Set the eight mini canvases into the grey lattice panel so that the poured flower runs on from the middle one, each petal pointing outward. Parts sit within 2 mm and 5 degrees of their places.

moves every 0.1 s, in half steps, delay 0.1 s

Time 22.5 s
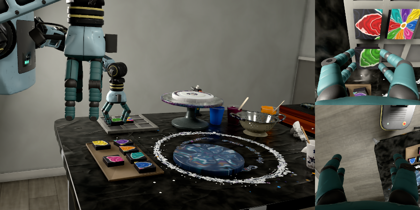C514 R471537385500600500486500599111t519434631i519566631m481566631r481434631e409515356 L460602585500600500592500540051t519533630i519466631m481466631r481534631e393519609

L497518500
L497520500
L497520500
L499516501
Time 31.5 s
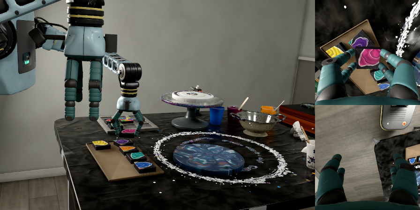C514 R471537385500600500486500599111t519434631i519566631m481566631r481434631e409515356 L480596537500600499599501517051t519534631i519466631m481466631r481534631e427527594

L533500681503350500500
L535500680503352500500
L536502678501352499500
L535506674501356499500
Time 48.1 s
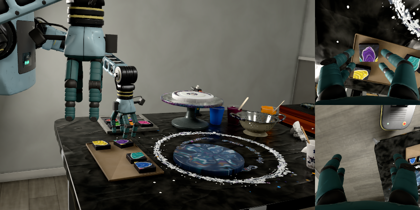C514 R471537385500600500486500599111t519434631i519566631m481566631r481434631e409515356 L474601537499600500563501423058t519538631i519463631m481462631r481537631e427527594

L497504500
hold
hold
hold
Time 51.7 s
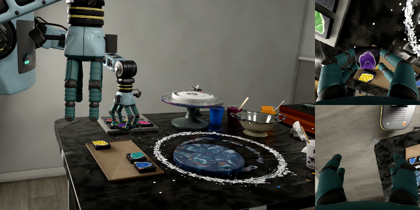C514 R471537385500600500486500599111t519434631i519566631m481566631r481434631e409515356 L472596558500600500584500446051t519534631i519466631m481466631r481534631e410522604

L475500674501428501500
L475500674501428501500
L475500674501428501500
L476500672503430500500
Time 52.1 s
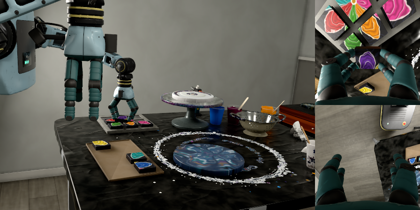C514 R471537385500600500486500599111t519434631i519566631m481566631r481434631e409515356 L468596586500600499599500483051t519534631i519466631m481466631r481534631e397519608

L476504669503432500500
L477510659501434499500
L479516637501442499500
L484520608503454500500
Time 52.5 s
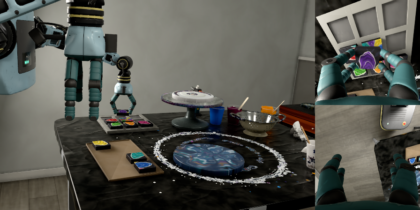C514 R471537385500600500486500599111t519434631i519566631m481566631r481434631e409515356 L464597613500600499598500522051t519534631i519466631m481466631r481534631e392517609

L488522571503470500500
L494522541503484500500
L496516519
L499512504
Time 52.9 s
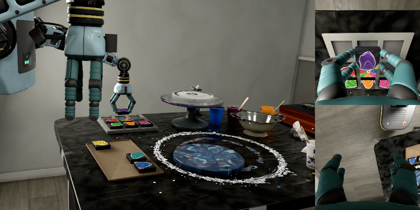C514 R471537385500600500486500599111t519434631i519566631m481566631r481434631e409515356 L463601625500600500592500538051t519534631i519466631m481466631r481534631e393519609

L499506499500500500500
hold
hold
hold
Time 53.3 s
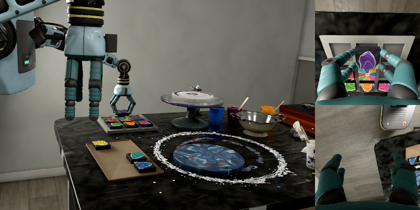C514 R471537385500600500486500599111t519434631i519566631m481566631r481434631e409515356 L463602625500600500592500538051t519534631i519466631m481466631r481534631e393519609

hold
hold
L500498497
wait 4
L497506500
L496512502
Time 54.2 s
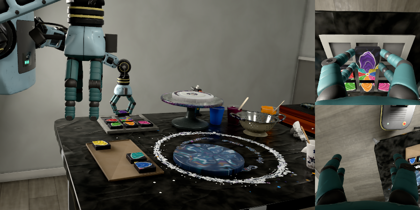C514 R471537385500600500486500599111t519434631i519566631m481566631r481434631e409515356 L463602625500600500592500538051t519534631i519466631m481466631r481534631e393519609

L496518502
L496520502
L497518500
L497516500
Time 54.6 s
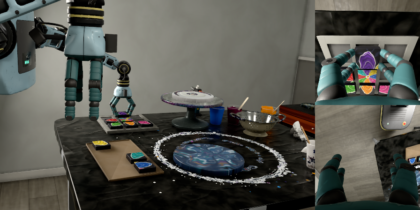C514 R471537385500600500486500599111t519434631i519566631m481566631r481434631e409515356 L462605626500600500592500538051t519534631i519466631m481466631r481534631e394520609

L499512499
L499508499
hold
hold
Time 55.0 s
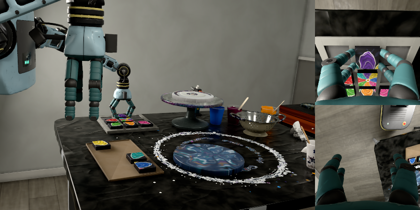C514 R471537385500600500486500599111t519434631i519566631m481566631r481434631e409515356 L462607625500600500592500538051t519534631i519466631m481466631r481534631e395520609

hold
Lt500496500i500507499m500506499r500493499
Lt500499500i500499500m500499500r500499500
Lt500502500i500498500m500498500r500502500
Lt500504500i500496500m500496500r500504500
Lt500504500r500504500
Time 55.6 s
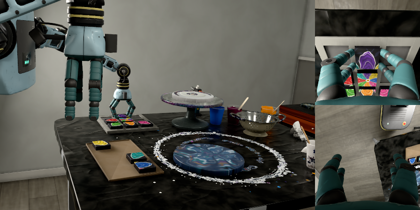C514 R471537385500600500486500599111t519434631i519566631m481566631r481434631e409515356 L462607625500600500592500538055t519535631i519464631m481464631r481535631e395520609

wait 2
Li500499500m500499500
L497496500
L497490500
L497478500i500499500
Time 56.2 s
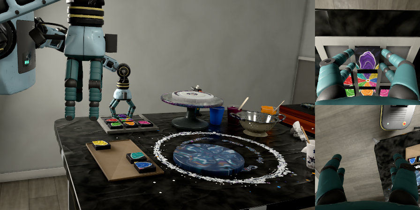C514 R471537385500600500486500599111t519434631i519566631m481566631r481434631e409515356 L462607625500600500592500538060t519538631i519462631m481462631r481538631e395520609

L499466499
L498456493
L497450483
L496454458500498500500
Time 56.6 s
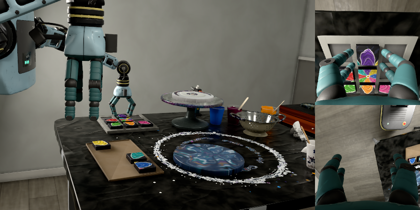C514 R471537385500600500486500599111t519434631i519566631m481566631r481434631e409515356 L462602625500600500592500539061t519538631i519461631m481462631r481538631e392518609

L493462425
L489476386
L486486353500498500500
L483494328
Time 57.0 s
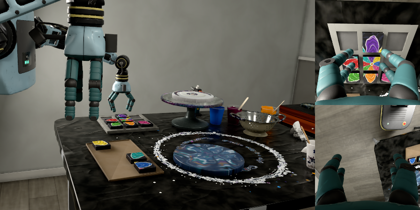C514 R471537385500600500486500599111t519434631i519566631m481566631r481434631e409515356 L461596613500600500592500539061t519538631i519461631m481462631r481538631e388516609

L482498314499498501500
L482500308497498500500e534508499
L483500307497496500500e554512495
L482500308
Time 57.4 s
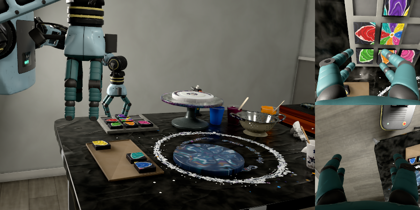C514 R471537385500600500486500599111t519434631i519566631m481566631r481434631e409515356 L459596583500600501591499541061t519538631i519461631m481462631r481538631e392518609

L482500308
L482502311499498501500
L481508315
L483514334497498500500
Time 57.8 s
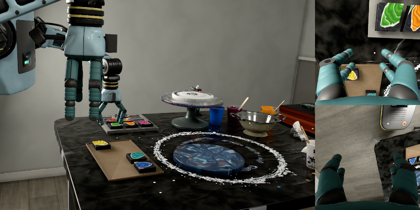C514 R471537385500600500486500599111t519434631i519566631m481566631r481434631e409515356 L457596553500600501591500542061t519538631i519461631m481462631r481538631e408523605

L484518362497498500500e598540444
L488522399
L492522438
L495520468
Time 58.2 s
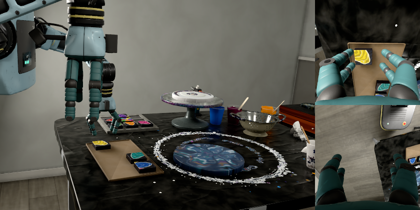C514 R471537385500600500486500599111t519434631i519566631m481566631r481434631e409515356 L455599531500600501590500543061t519538631i519461631m481462631r481538631e422529597

L497516489
L497510497
hold
hold
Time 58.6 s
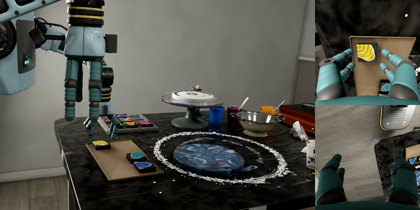C514 R471537385500600500486500599111t519434631i519566631m481566631r481434631e409515356 L454601528500600500590500543061t519538631i519461631m481462631r481538631e423530596

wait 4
L499500504
hold
hold
hold
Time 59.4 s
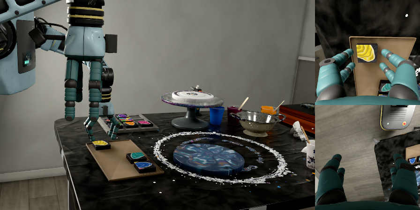C514 R471537385500600500486500599111t519434631i519566631m481566631r481434631e409515356 L455602528500600500590500543061t519538631i519461631m481462631r481538631e423530596

hold
L497504500
L497510500
L497518500500498500500
L496524502
